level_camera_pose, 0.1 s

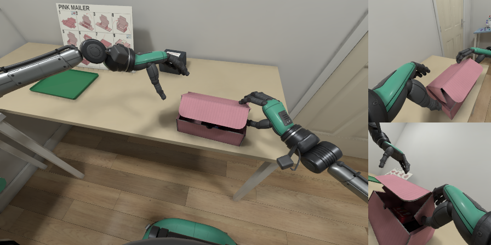R 188 386 341, -50 60 62, -16 -78 61, 46, tips 15 16 125, 21 77 126, 4 76 125, -13 77 122, -27 79 109. L -39 307 391, 49 87 -8, -65 30 -70, 90, tips 15 6 124, 21 -99 126, 4 -99 125, -13 -100 122, -28 -99 105. Base. Head 12 45. Camera 1285, -2 79 61, 100 3 0
R547597335450560562484422561046t500500500i500500500m500500500r500500500l500500500 L490577348549587492435530430090t500500500i500500500m500500500r500500500l500500500 B500500500 E500500

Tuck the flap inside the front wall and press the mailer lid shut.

R547597335450560562484423561042t500501500i500496500r500500499 L495576346538592489436517425090r500501500
